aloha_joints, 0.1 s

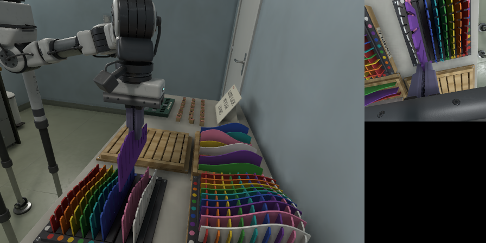R joints -1 105 87 65 78 100 26, 768 -333 179, 0 1 -100, -100 1 0, 2. Torso joints 566. Base. Camera 885 -706 397, -4 90 -43, 99 9 10
[-0.021, 1.830, 1.512, 1.131, 1.361, 1.740, 0.447, 0.02, 0.566, 0.000, 0.000, 0.000]

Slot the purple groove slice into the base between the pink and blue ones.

[0.041, 1.796, 1.541, 1.102, 1.386, 1.701, 0.424, 0.00, 0.566, 0.000, 0.000, 0.000]
